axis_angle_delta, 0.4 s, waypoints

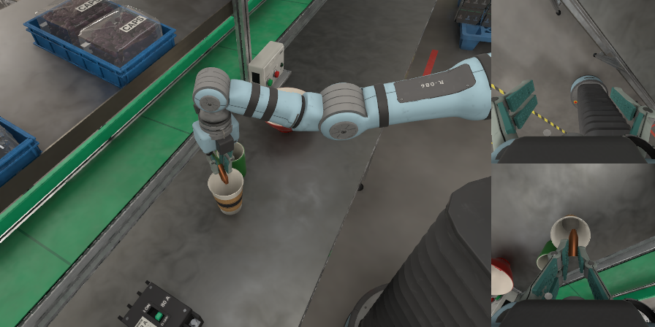R 536 -415 176, 6 -11 -99, 97 26 3, 15. L 552 212 179, 0 0 -100, 0 -100 0, 120. Camera 561 79 746, -11 -64 -76, -96 26 -8

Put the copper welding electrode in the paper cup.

right position: 0.1 0.1 -3.9; rotation: -0.07 -0.56 -0.83 0.2; gripper: 1.0
left position: 0.0 0.0 0.0
